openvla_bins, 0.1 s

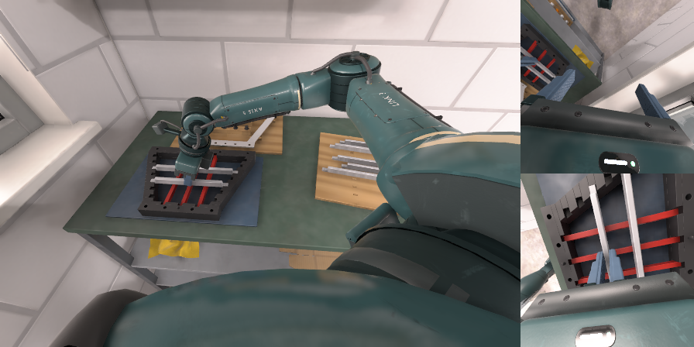R -195 15 553, -34 62 71, 7 -73 68, 9. L -386 34 183, 0 68 73, -82 42 -39, 110. Base. Head -35 47. Camera 469, 0 -68 -73

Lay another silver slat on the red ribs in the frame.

128 128 128 128 128 128 0 128 128 128 128 128 128 255 128 128 128 128 128
